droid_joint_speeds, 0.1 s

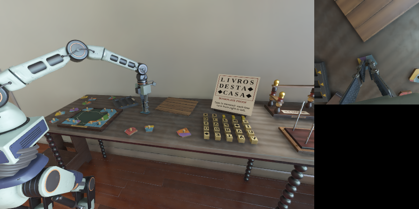R joints 53 66 -13 53 14 62 -11, 378 -571 34, 1 0 -100, -81 -59 0, 11. Torso joints 337. Base. Camera -556 -602 488, 91 -5 -42, -9 -99 -7

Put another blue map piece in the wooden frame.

[-0.04, -0.25, -0.02, 0.13, -0.03, 0.13, 0.01, 0.95, 0.000, 0.000, 0.000, 0.00]
